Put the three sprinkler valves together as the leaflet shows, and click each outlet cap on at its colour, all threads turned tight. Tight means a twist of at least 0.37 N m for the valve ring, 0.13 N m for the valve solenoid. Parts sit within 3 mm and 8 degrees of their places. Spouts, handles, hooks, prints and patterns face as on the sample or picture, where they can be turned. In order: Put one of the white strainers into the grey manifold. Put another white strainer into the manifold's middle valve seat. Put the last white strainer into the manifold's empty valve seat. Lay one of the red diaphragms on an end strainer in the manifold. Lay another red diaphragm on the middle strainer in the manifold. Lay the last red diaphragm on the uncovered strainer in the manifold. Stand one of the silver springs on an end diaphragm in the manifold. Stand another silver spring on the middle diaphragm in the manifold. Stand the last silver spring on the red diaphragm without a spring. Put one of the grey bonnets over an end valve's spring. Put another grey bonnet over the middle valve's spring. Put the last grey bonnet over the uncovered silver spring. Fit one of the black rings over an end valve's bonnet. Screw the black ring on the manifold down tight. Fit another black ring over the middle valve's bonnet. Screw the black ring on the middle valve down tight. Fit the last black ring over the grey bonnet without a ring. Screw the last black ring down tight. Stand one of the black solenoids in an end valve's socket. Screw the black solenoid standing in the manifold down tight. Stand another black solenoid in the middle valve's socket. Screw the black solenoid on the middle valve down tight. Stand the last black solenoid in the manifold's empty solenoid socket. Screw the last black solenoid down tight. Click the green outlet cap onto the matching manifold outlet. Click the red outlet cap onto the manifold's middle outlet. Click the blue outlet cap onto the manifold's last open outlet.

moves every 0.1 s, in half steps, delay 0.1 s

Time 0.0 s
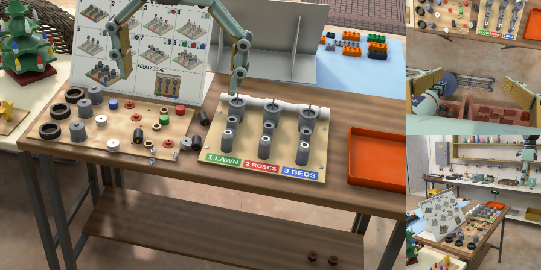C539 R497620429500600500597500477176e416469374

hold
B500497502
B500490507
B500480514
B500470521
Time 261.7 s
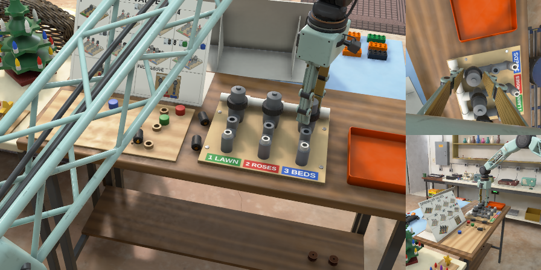C539 R579694514500600500451500413064e524544433

R500502500500482500500
R500500500500496500500
hold
hold
R500500500500500500484
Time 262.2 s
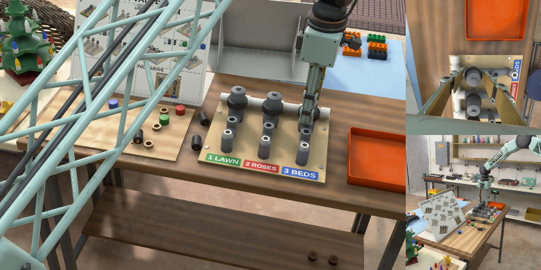C539 R579694514500600500463500407064e524544433

hold
hold
hold
hold
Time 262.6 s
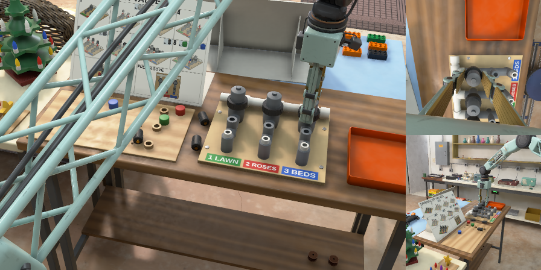C539 R579694514500600500463500407053e524544433

R500500500500500500494
R500500500500516500500
R500500500500544500500
R500498500500560500500
R500498500500562500500
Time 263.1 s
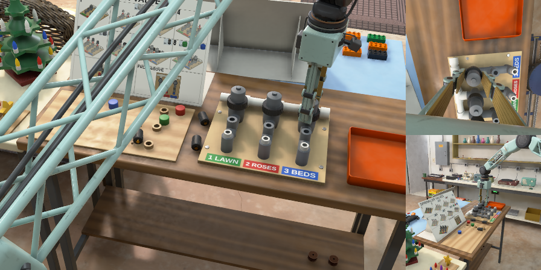C539 R579694514500600500451500413053e524544433

R500498500500560500500
R500498500500560500500
R500498500500560500500
R500498500500560500500
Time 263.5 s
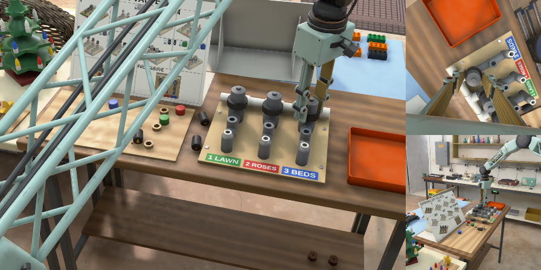C539 R579694514500600500419500441054e524544432

R500500500500548500500
R500500500500526500500
hold
hold
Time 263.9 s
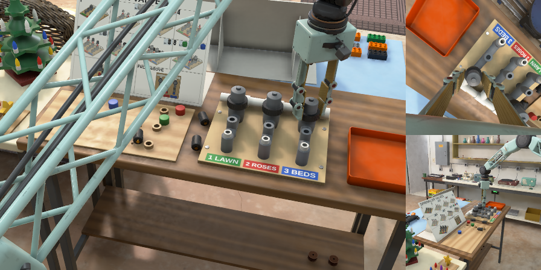C539 R579694514500600500405500469053e524544432

R500500500500502500511
hold
hold
hold
hold
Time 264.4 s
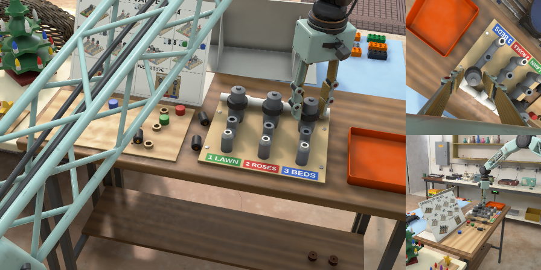C539 R579694514500600500405500470064e524544432

hold
R500490500500500500503
R500478500
R500458500
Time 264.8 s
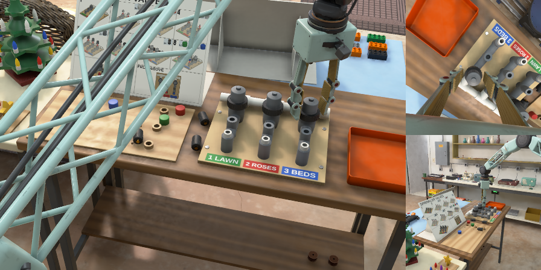C539 R579693514500600500405500470067e524544432

R500442500
R496420499506500506500
R486410500513498513500
R460424502523496523500
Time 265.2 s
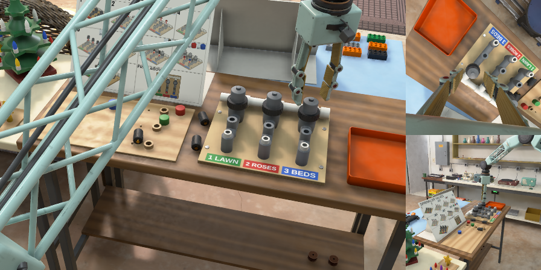C539 R579679514498600503405499470067e522537429

R431450509532492531500
R417478512534492535500
R416492511534496535500
R416502511534498532500
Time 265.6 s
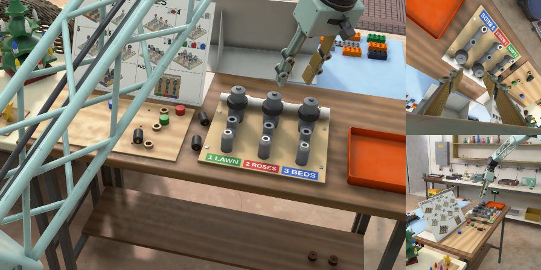C539 R565670515479595523407488464067e523524419

R420504508536500529500
R421506510534504525500
R422506512532506521500
R420504511529508515500
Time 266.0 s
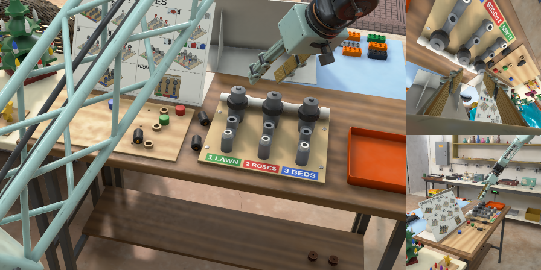C539 R548671517464582544409481462067e524520414

R420504511527510511500
R416504511524510507500
R416506511521510502500
R415508512517508497500
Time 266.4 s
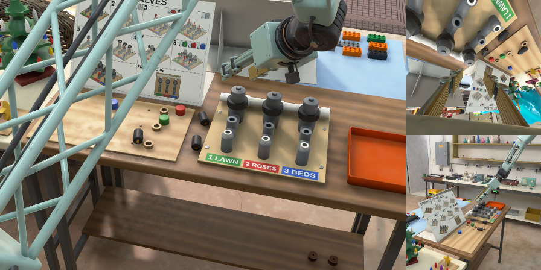C539 R531672520464571561408483465067e520516414

R415514512512508493500
R426540510507510490500
R441566509503510488500
R459580506499508487500
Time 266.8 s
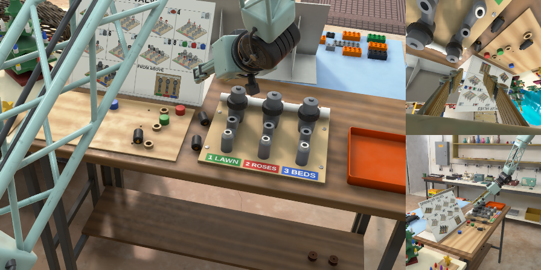C539 R515677522473567569405492471067e510514419

R473578504496508488500
R484564502497506491500
R490556501497504493500
R497538501
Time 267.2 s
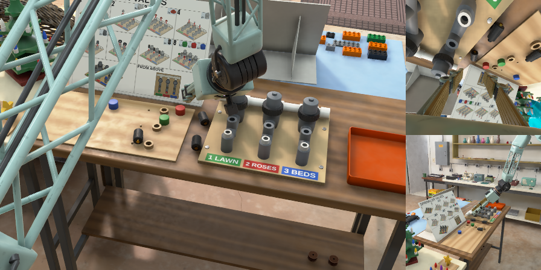C539 R510693523482570569403499476067e505521428

R500522500498502499500
R500510500
hold
hold
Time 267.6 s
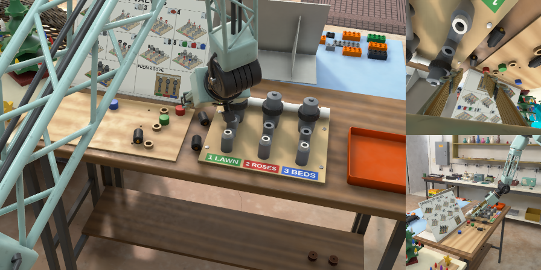C539 R509697523483571569403500477067e506525431

hold
R500500500500500500467
hold
hold
hold
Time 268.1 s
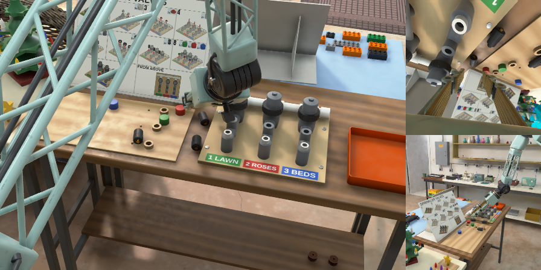C539 R509697523483571569403500477053e505525431

hold
hold
R500506500
R501516498
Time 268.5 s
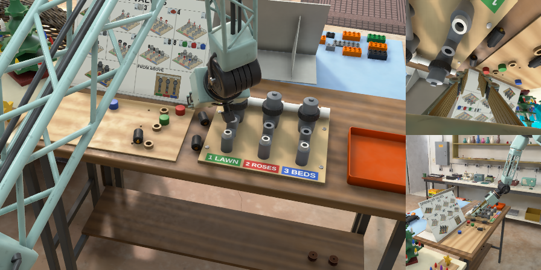C539 R509697523483571569403500477034e505525431

R503528499
R502532501
R500532500
R498528499
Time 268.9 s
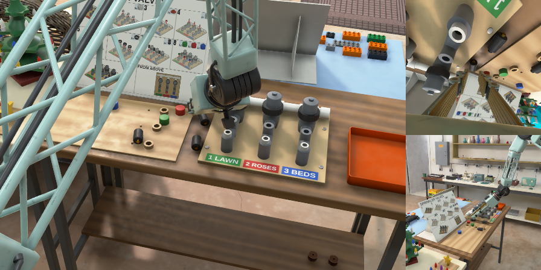C539 R510703523483571569403500476034e507529434

R500524500
R500518500
R500512500
hold
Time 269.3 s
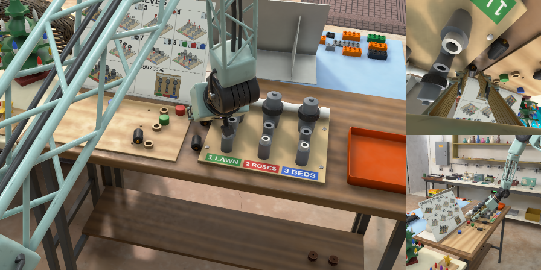C539 R509707523483571569403500477034e508534436

hold
hold
R500500500500500500486
hold
hold
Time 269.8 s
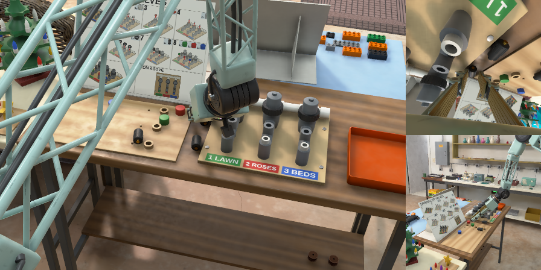C539 R509708523483571569403500477034e508535436

hold
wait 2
R500490500502498497500
R501478498504490493500
R505466496512468479500
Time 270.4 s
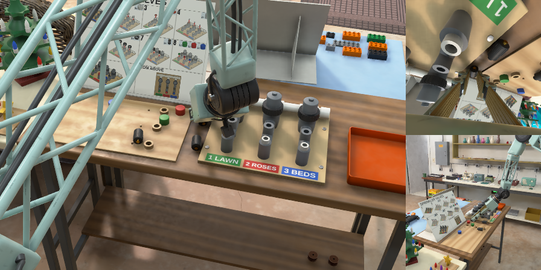C539 R509707523483570569403500476024e508534436

R508460496520448467500
R512458493527436460500
R514458490531430458500
R518462488535430456500
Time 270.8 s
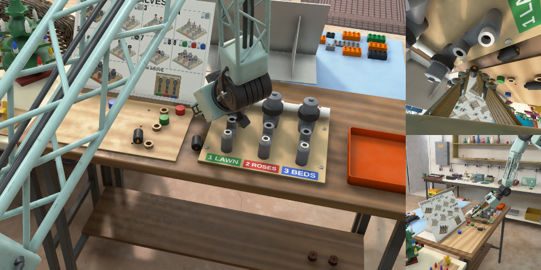C539 R511699522476566571418525449024e512531431

R518464488537430455500
R518468488537432455500
R518470488539434456500
R516470487541434457500
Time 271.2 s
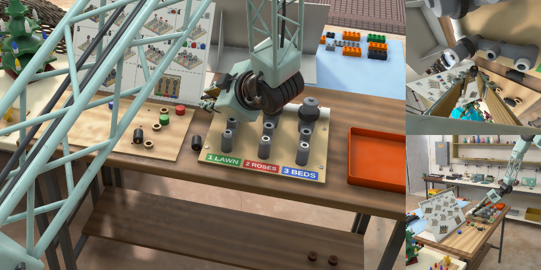C539 R514692520462559571465562430024e522531425

R517470490542436456500
R517472490542436456500
R518472491543436457500
R518472491544438460500
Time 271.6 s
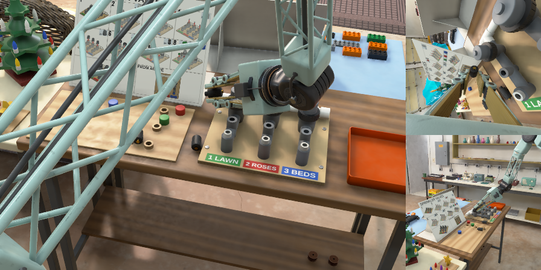C539 R518686517448554566520583448024e530534421

R518474491545438458500
R519476489545438458500
R521478487544436460500
R522482486543436461500
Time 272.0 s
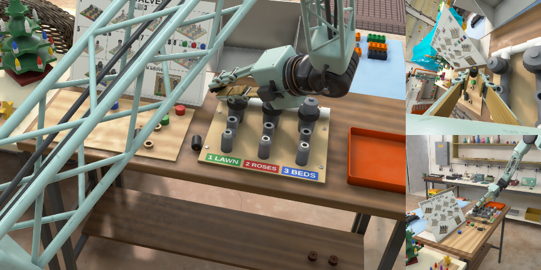C539 R522680515436553556560580494024e534536419

R524488482545436463500
R526494483545434463500
R527502482543432464500
R526510483542430466500
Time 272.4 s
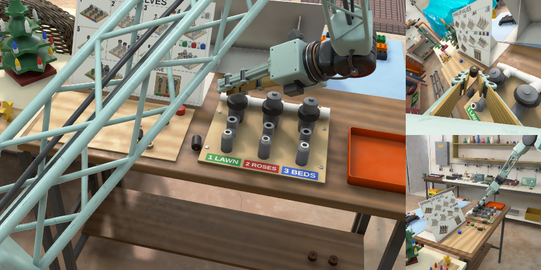C539 R527677511428556541569553549024e537540420

R523518484540430469500
R521524487538428472500
R516532491534428475500
R511540495529436479500
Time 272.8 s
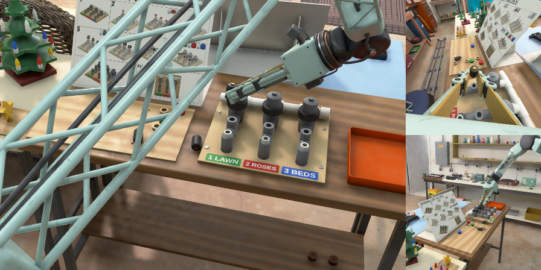C539 R532680508426564520541519589024e537547424

R504542498523450484500
R503534499513472492500
R500524500
R499512502
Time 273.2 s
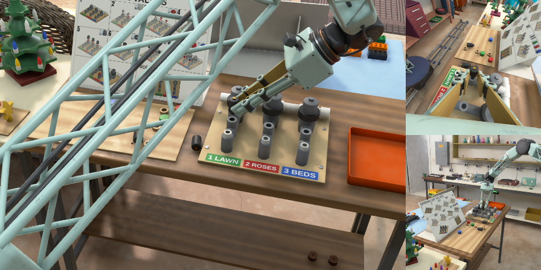C539 R534688507429570504506500600024e536556430

R499504502
hold
hold
hold
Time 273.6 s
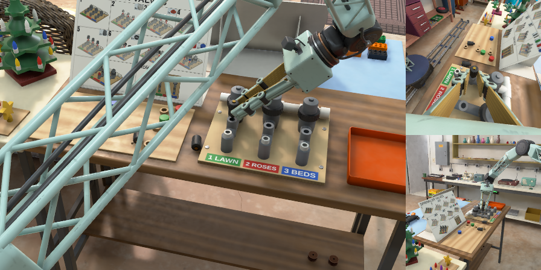C539 R534690507429570504506500600024e536557431

hold
R498504499
R498510499
R500512500
R500512500
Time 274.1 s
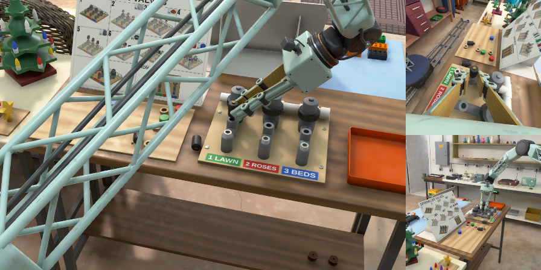C539 R534690507429571504506500600024e536557431

R500512500
R500510500
R500506500
R500504500
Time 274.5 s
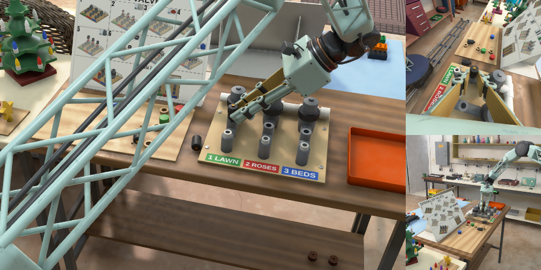C539 R534693507429570504506500600024e536559431

R500500500
hold
hold
hold
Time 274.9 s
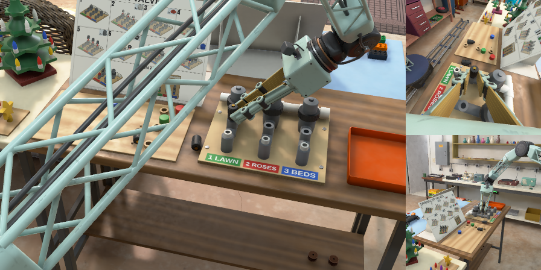C539 R534693507429570504506500600024e536559431

hold
hold
R500500500500500500511
hold
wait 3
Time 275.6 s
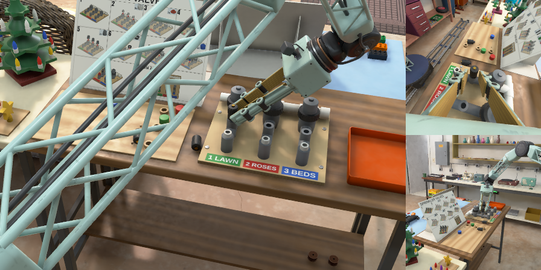C539 R534693507429570504506500600035e536559431

hold
R500498500501500496500
R497496501500500486500
R494494501498500474500
R493494500497500464500
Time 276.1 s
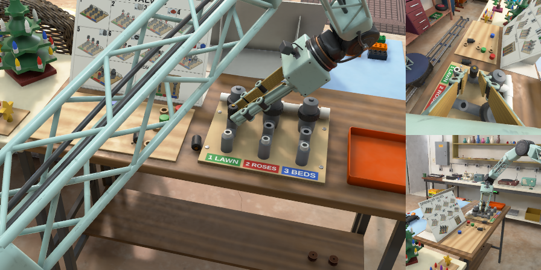C539 R534693507432573505506500600035e535556431

R493492500496498459500
R490490501496498456500
R489492502497496454500
R490492501498488453500
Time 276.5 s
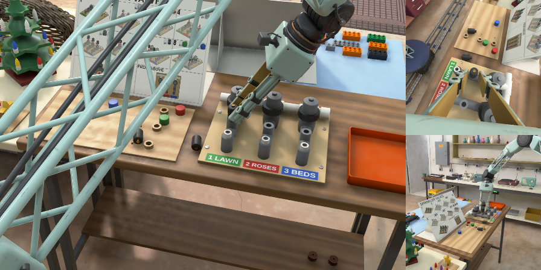C539 R532691507452588503506500600035e522540431

R489492502501472452500
R489494505502444453500
R491496503506422458500
R493498500509410465500
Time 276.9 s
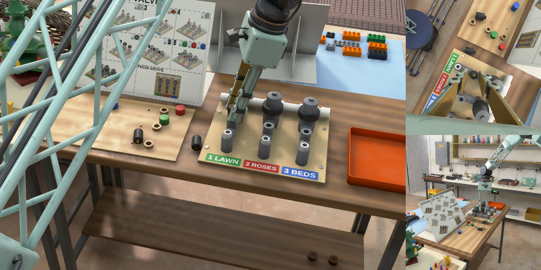C539 R530690507481598499486498599035e506527432

R494498498511410473500
R496496499506418484500
R498500499502436494500
R502500501498466499500
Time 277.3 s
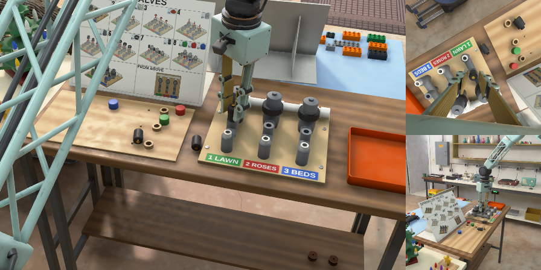C539 R528690507500600500430499572035e495520432

hold
hold
hold
R500500500500500500484
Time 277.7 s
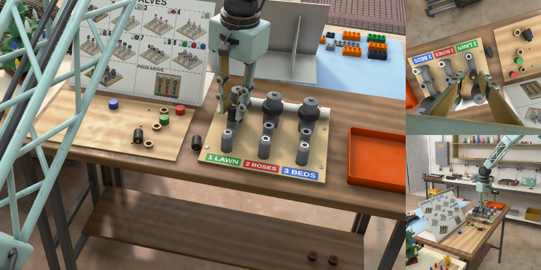C539 R529690507500600500420500560035e495520433

hold
hold
hold
hold
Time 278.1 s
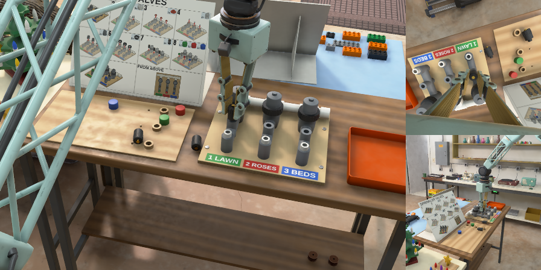C539 R529690507500600500420500560024e495520433

hold
R500500500500512500500
R500500500500536500500
R500500500500562500500
R500500500500576500500
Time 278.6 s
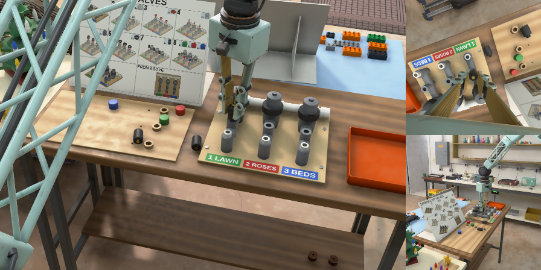C539 R529690507500600500428500569023e495520433

R500500500500584500500
R500500500500584500500
R500500500500586500500
R500500500500586500500
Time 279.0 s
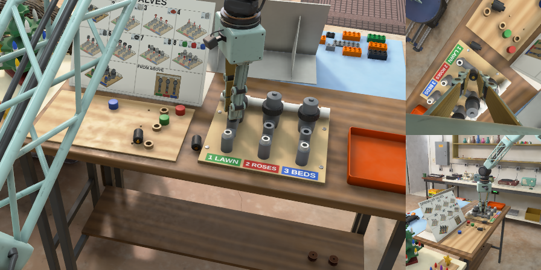C539 R529690507500600500478500598023e495520433

R500500500500586500500
R500500500500584500500
R500500500500586500500
R500500500500586500500
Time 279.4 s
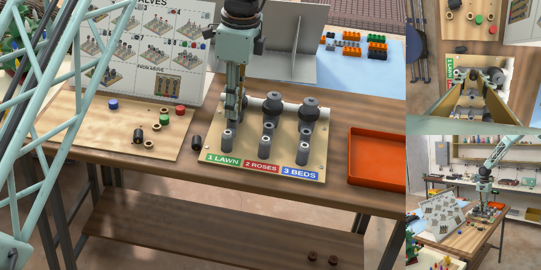C539 R529690507500600500539500592023e495520433

R500500500500586500500
R500500500500586500500
R500500500500584500500
R500500500500582500500
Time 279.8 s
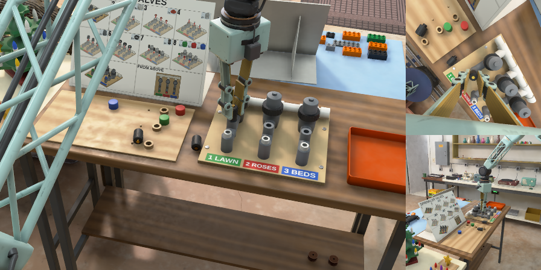C539 R529690507500600500586500551023e495520433

R500500500500582500500
R500500500500582500500
R500500500500582500500
R500500500500582500500
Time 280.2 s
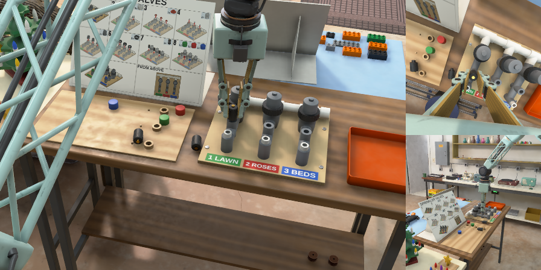C539 R529690507500600500600500493023e495520432

R500500500500582500500
R500500500500582500500
R500500500500582500500
R500500500500582500500
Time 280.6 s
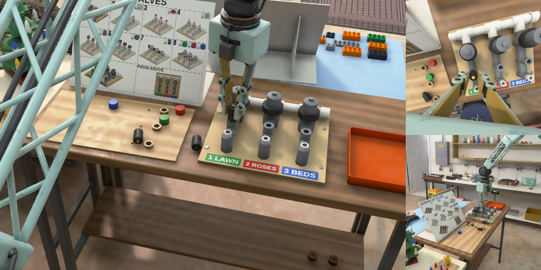C539 R529690507500600500578500438023e495520432

R500500500500582500500
R500500500500582500500
R500500500500582500500
R500500500500582500500
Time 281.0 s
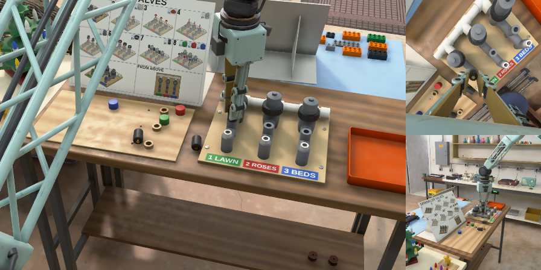C539 R528690507500600500529500404023e495520432

R500500500500582500500
R500500500500582500500
R500500500500582500500
R500500500500582500500
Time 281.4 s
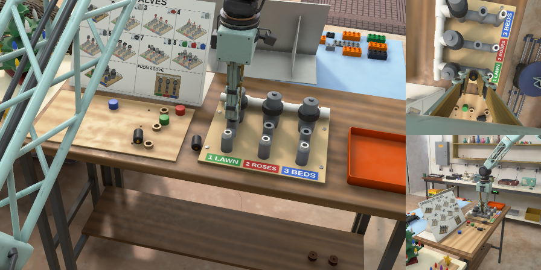C539 R528690507500600500470500405023e495520433

R500500500500582500500
R500500500500582500500
R500500500502582501500
R500500500502582501500
